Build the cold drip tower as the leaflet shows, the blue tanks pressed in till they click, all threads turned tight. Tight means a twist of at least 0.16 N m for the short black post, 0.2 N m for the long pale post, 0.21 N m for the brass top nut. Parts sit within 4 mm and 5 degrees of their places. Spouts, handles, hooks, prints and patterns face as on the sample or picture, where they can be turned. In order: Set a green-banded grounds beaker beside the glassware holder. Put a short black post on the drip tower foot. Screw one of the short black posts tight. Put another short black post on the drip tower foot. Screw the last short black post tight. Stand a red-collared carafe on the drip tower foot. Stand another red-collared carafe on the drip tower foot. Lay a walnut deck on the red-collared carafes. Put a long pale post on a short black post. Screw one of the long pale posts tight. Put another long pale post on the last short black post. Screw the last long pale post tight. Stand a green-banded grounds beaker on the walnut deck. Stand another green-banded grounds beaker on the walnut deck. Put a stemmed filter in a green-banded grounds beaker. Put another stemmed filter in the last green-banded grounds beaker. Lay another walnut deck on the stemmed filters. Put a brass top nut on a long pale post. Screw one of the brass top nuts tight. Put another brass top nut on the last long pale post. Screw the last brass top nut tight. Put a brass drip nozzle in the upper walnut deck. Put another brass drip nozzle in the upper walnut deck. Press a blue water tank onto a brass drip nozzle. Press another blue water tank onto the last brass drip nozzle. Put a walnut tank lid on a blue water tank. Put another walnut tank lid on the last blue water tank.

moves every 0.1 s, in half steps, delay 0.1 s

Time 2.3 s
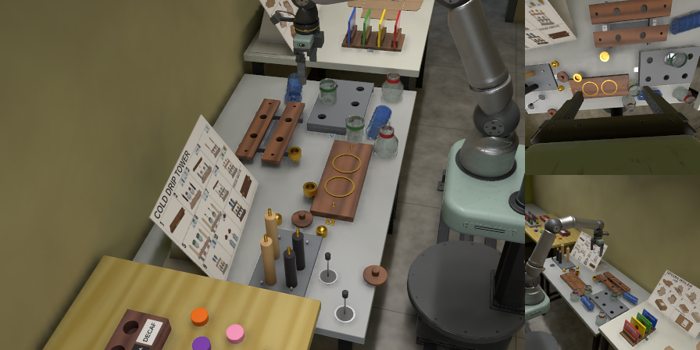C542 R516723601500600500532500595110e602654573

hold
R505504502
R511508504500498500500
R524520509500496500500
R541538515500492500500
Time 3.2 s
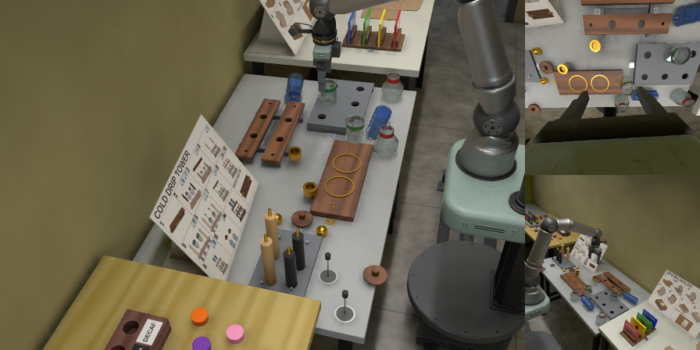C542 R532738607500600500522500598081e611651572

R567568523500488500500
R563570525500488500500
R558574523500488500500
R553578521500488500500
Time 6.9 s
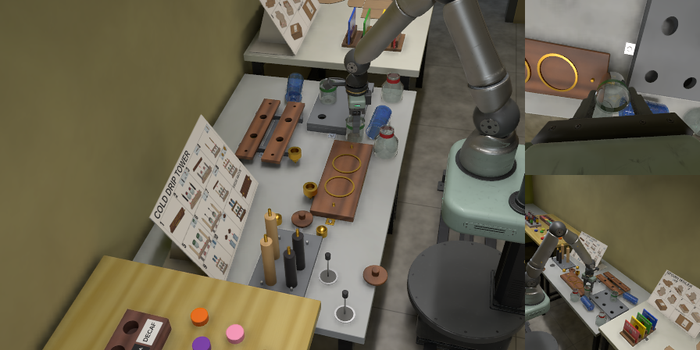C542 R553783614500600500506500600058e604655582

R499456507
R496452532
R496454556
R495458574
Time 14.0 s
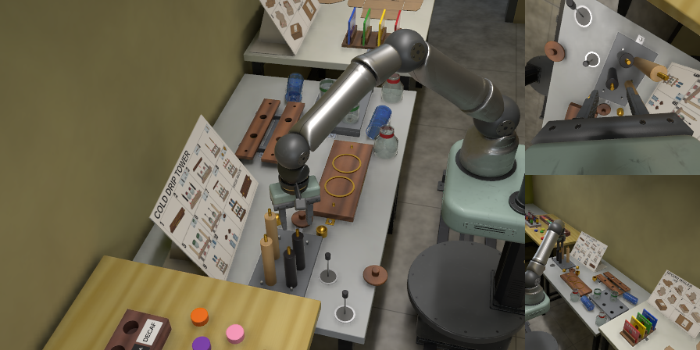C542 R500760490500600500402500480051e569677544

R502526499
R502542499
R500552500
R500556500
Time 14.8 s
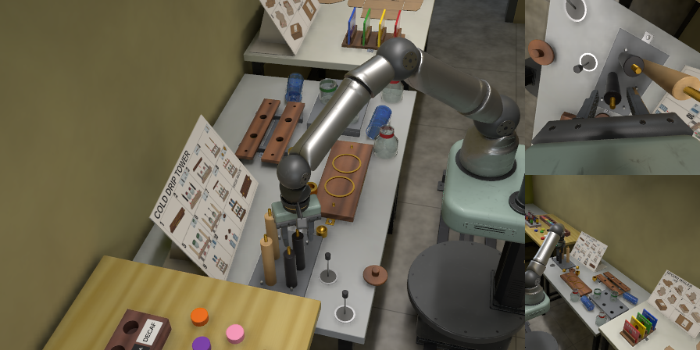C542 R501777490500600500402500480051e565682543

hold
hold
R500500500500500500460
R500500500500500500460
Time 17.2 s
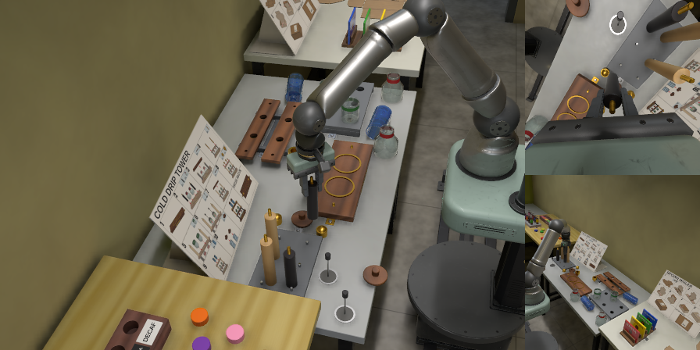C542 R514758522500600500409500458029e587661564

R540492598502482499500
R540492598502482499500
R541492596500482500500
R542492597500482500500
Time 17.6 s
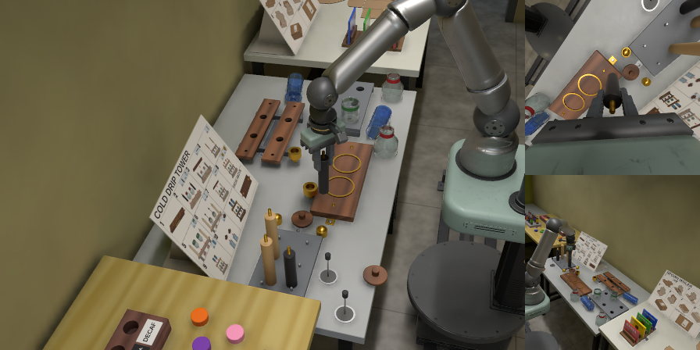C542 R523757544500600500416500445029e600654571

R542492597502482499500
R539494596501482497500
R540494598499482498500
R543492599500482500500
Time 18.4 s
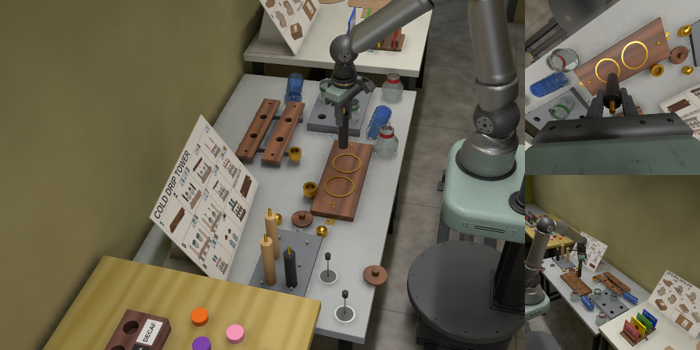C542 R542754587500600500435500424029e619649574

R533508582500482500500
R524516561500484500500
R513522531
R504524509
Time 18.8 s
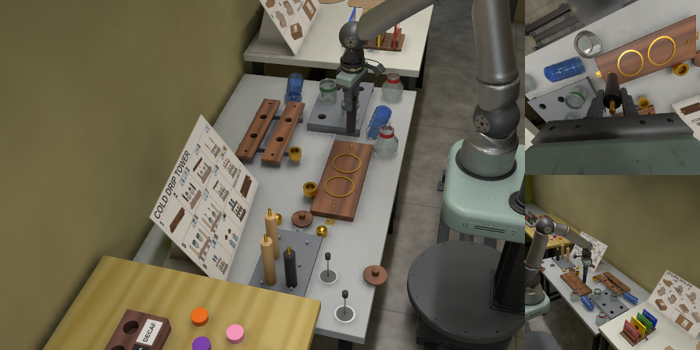C542 R549757603500600499444500417029e620650578

hold
R499504498
hold
hold
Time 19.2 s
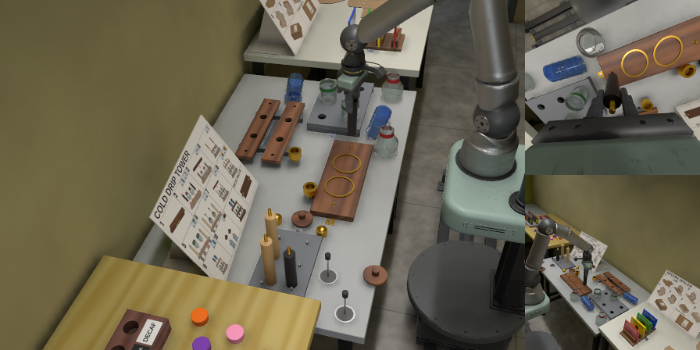C542 R549759603500600500444500417029e619650578

R500510500
R500522500e495506518
R501536502e490508526
R503544501
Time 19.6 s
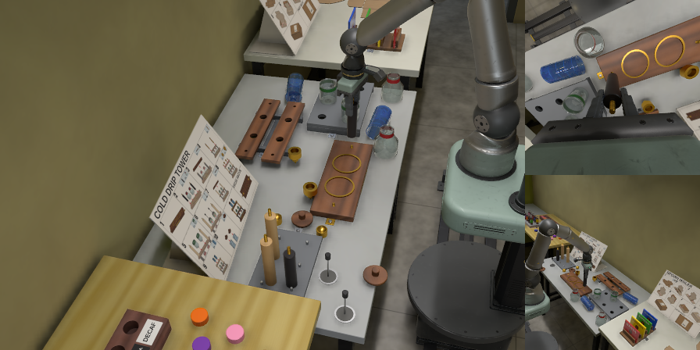C542 R549764603500600500444500417029e618651582

R500540500
R500532500
R500522500
R500516500
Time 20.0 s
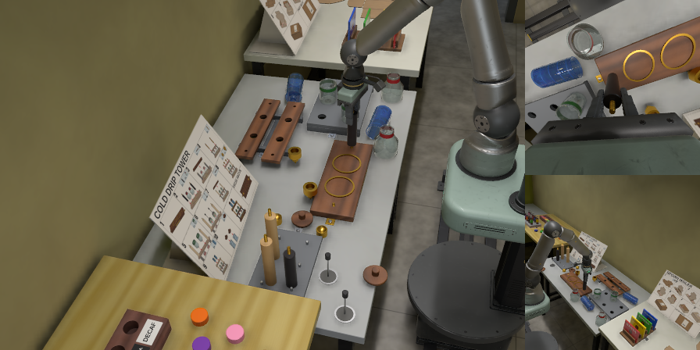C542 R549772603500600500445500417029e614653586

R500514500
R500512500
R500508500
hold
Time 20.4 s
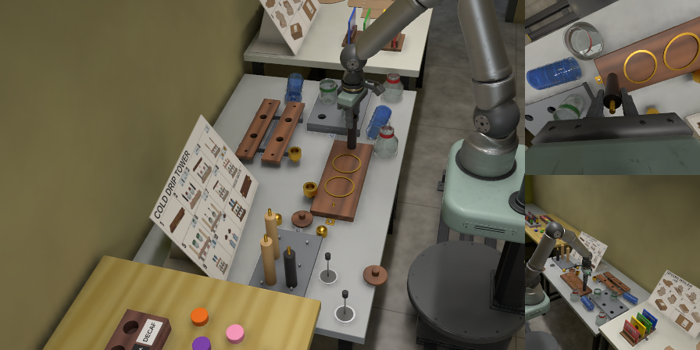C542 R549774603500600500444500417029e613654587

hold
R500502500500546500500
R500502500500592500500
R500502500500608500500
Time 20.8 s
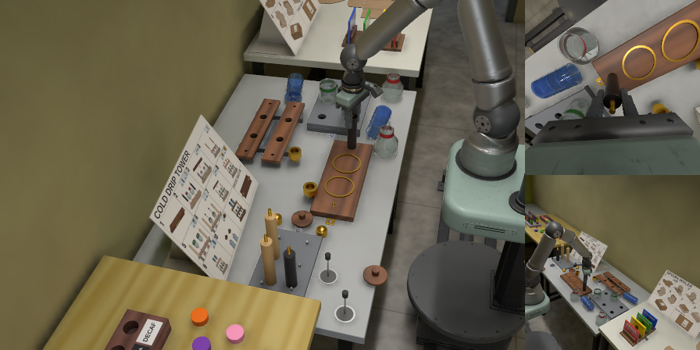C542 R549774603500600500420500440029e612653585

R500502500500610500500
R500502500500610500500
R500502500500608500500
R500502500500610500500
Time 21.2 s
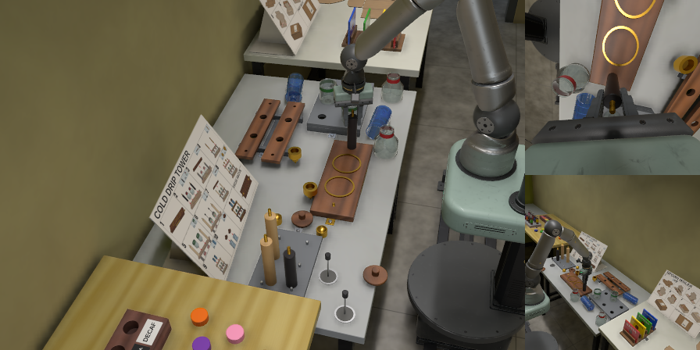C542 R549774603500600500402500518029e610653581

R497502499500610500500
R497502499500610500500
R497502499500610500500
R497502499500610500500
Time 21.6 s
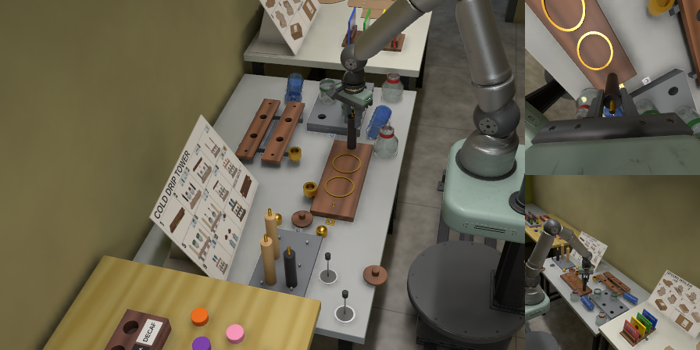C542 R549774603500600500448500585029e609652578

R497502499500610500500
R497502499500610500500
R498502501500610500500
R498502501500610500500
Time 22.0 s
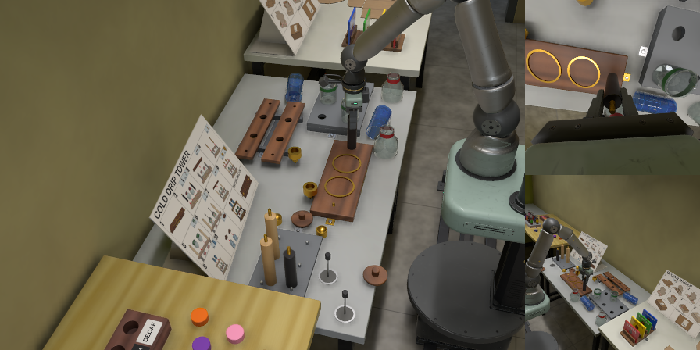C542 R549774603500600500528500596029e607652575

R497502499500610500500
R497502499500610500500
R498502501500610500500
R498502501500610500500
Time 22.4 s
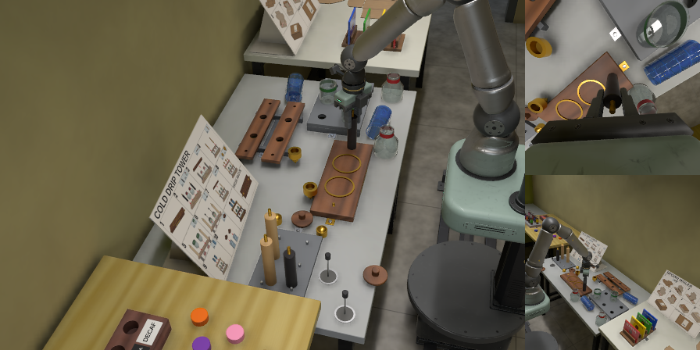C542 R549774603500600500590500544029e606652572

R498502501500610500500
R498502501500610500500
R498502501500610500500
R498502501500610500500
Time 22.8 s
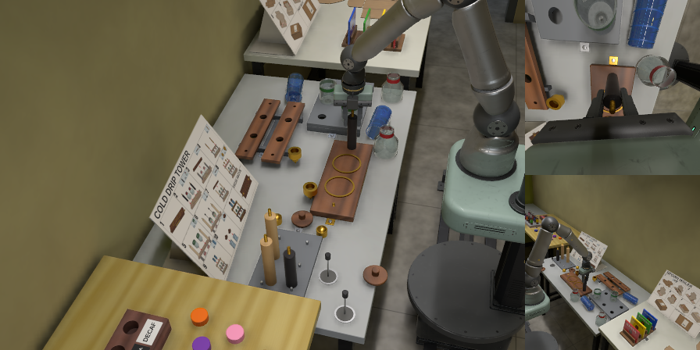C542 R549774603500600500593500463029e604653568

R498502501500610500500
R500502500500610500500
R500502500500610500500
R499502498500608500500
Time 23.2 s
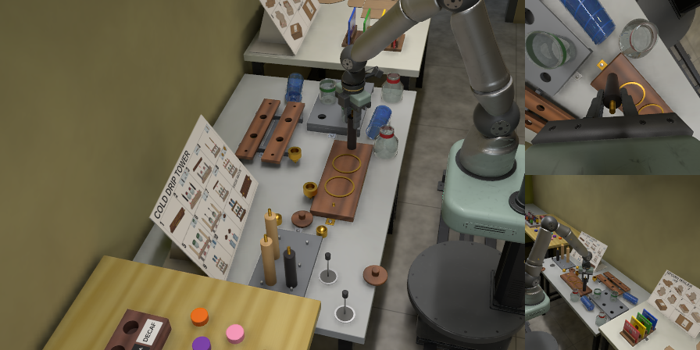C542 R549774603500600500535500406029e602653565

R499502498500608500500
R499502498500610500500
R499502498500602500500
R499502498500562500500
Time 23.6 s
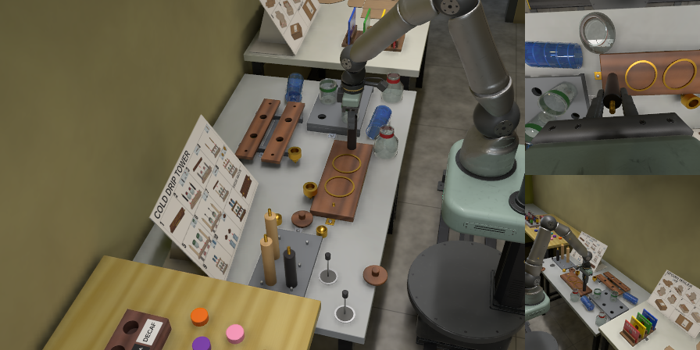C542 R549774603500600500456500410029e600654561

R499502498500522500500
hold
hold
R499502498500498500511
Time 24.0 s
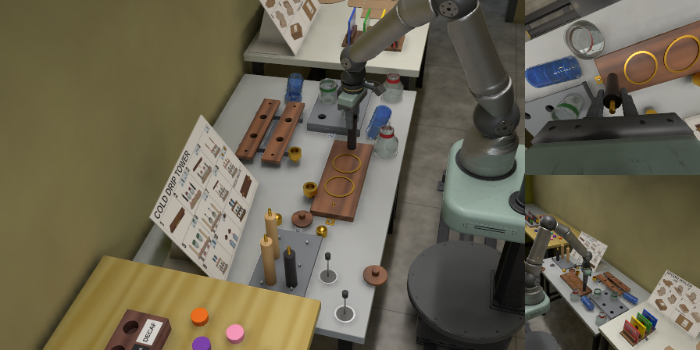C542 R549774603500600500447500415029e599654560

hold
hold
hold
R500500500500492500500
R500500500500456500500
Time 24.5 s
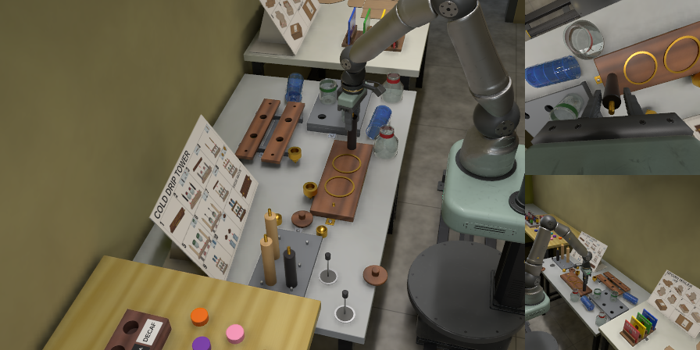C542 R549775603500600500448500414040e599654560

R500500500500416500500
R500500500500398500500
R500500500500394500500
R500500500500394500500
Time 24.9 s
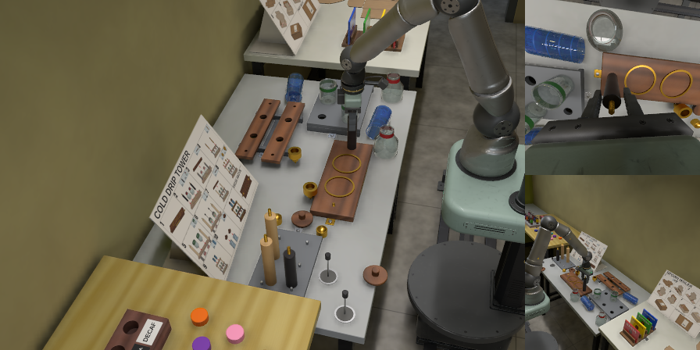C542 R549775603500600500509500400040e601653564

R500498500500396500500
R500500500500396500500
R500500500498394501500
R500500500500394500500
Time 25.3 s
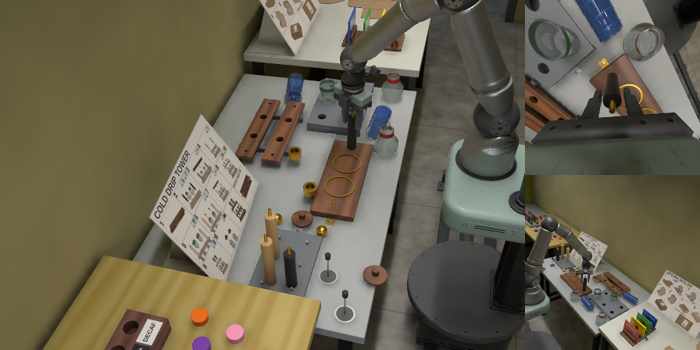C542 R549775603500600500578500437040e603653568

R500500500500396500500
R500500500500396500500
R501500502500396500500
R500500500500396500500
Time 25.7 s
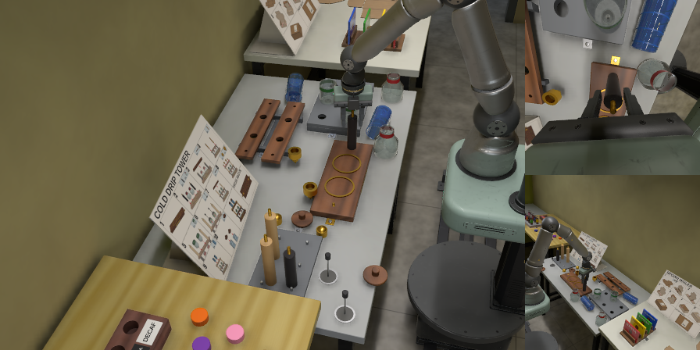C542 R549775603500600500599500513040e605653571

R500500500500394500500
R500498500500394500500
R500498500500394500500
R500500500500396500500
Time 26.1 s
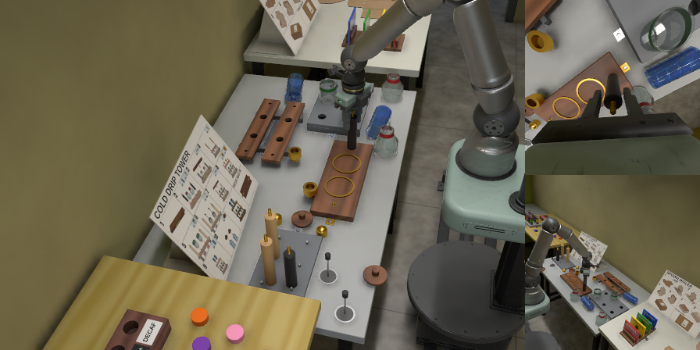C542 R549774603500600500559500581040e607652574

R500500500502396499500
R500500500502394499500
R500500500500394500500
R500500500500396500500
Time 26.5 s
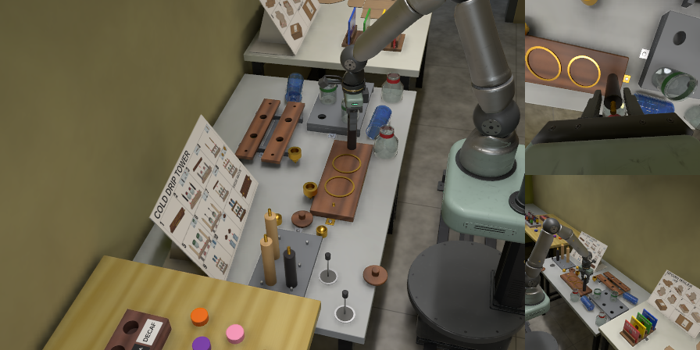C542 R549774603500600500482500598040e608652576

R500500500500396500500
R500500500500394500500
R500500500500396500500
R500500500500396500500
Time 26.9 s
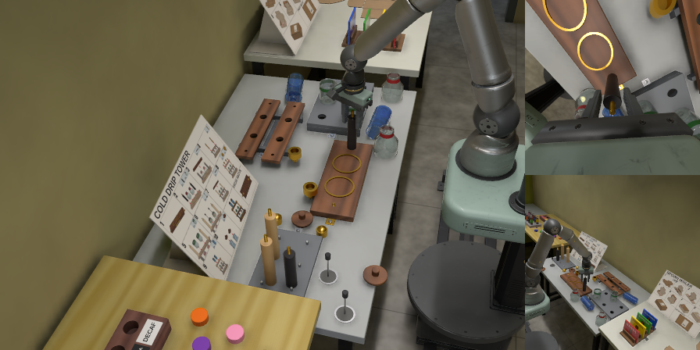C542 R549774603500600500417500555040e610653580

R500500500500394500500
R500500500500396500500
R500500500500396500500
R500500500500394500500
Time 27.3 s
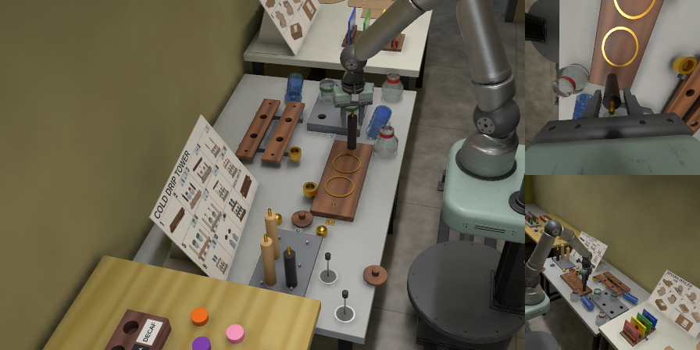C542 R549774603500600500402500479040e611653583

R500500500500394500500
R500500500500396500500
R500500500500402500500
R500500500500440500500e510504518
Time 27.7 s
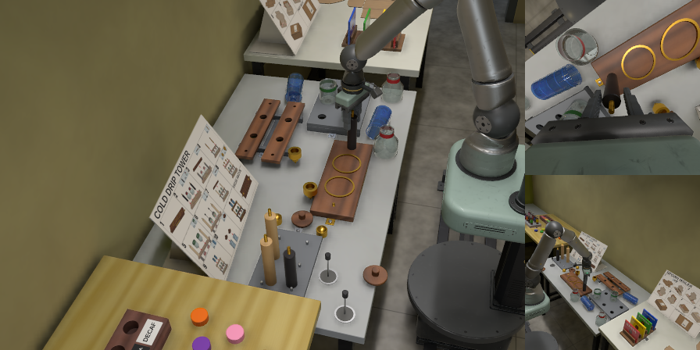C542 R549774603500600500447500415040e613654587

R500500500500480500500
hold
R500500500500500500460
hold
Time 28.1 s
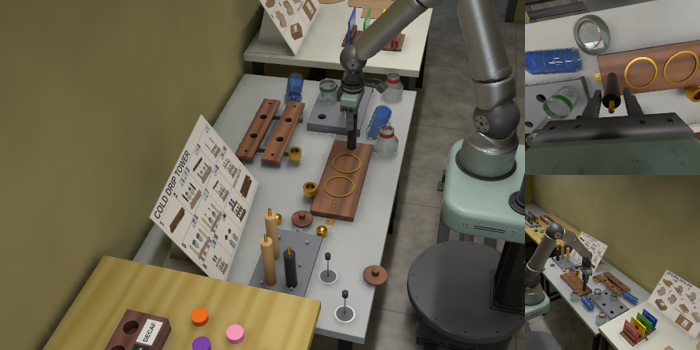C542 R549774603500600500463500407040e614654588

hold
hold
R499500498500508500500
R499500498500546500500
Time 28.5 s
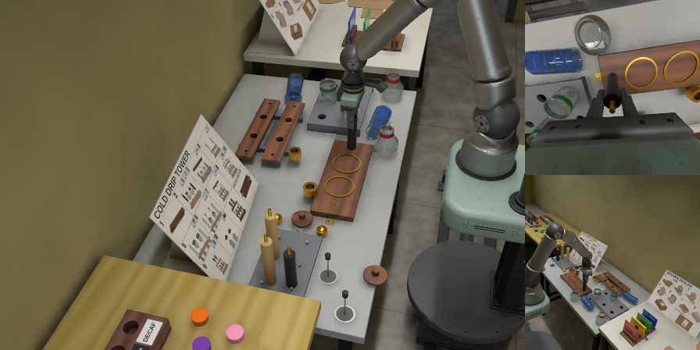C542 R549774603500600500463500407028e613654588

R499500498501586502500
R499500498501602502500
R499500498500606500500
R499500498501606502500
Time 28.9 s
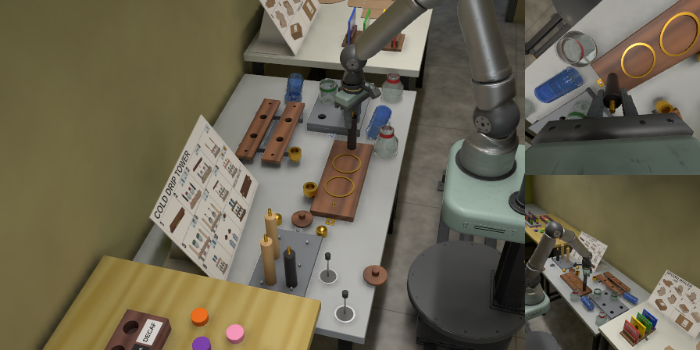C542 R549774603500600500415500447028e612653584

R499500498501606502500
R499500498500606500500
R498500496501606502500
R497500497501606502500
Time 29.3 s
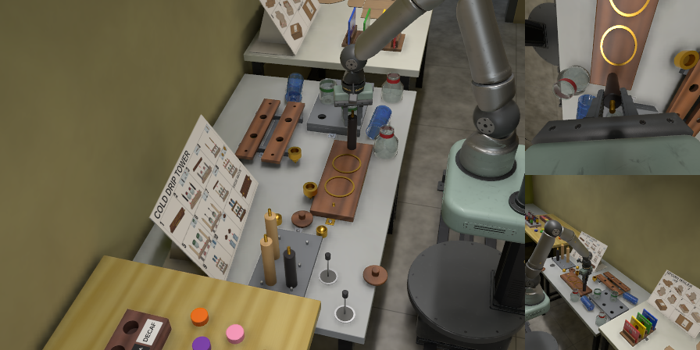C542 R549774603500600500403500524028e610653581

R497500497500606500500
R497500499500606500500
R497500499500606500500
R497500499500606500500
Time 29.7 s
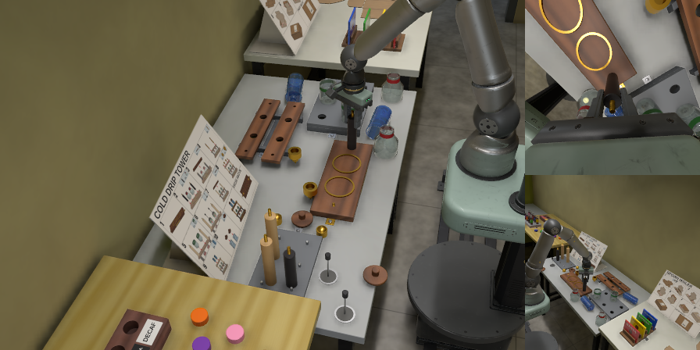C542 R549774603500600500450500587028e609653578

R497500499500606500500
R497500499500606500500
R497500499500606500500
R497500499500606500500
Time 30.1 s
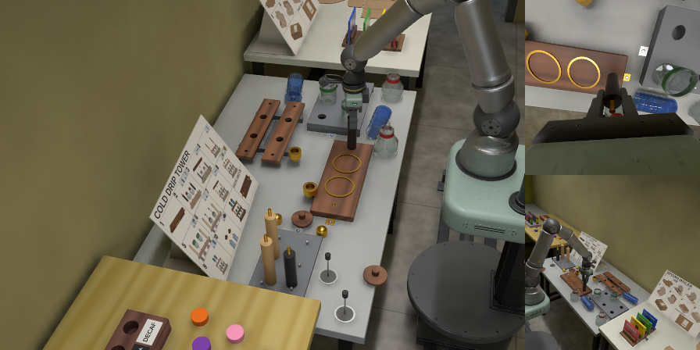C542 R549774603500600500528500596028e607653574

R497500499500608500500
R497500499500608500500
R497500499500606500500
R497500499500606500500
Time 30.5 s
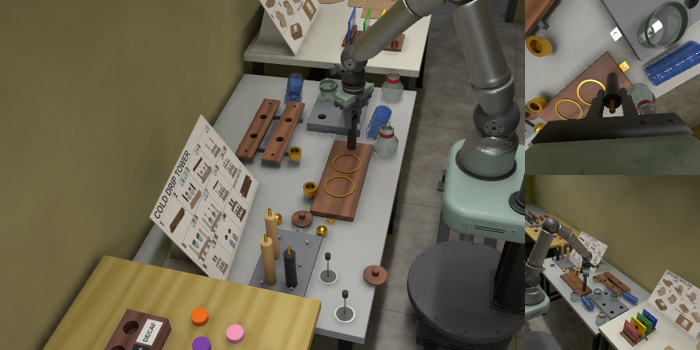C542 R549774603500600500589500545028e606653571

R497500499500606500500
R498502501500606500500
R498502501500606500500
R497502499500604500500
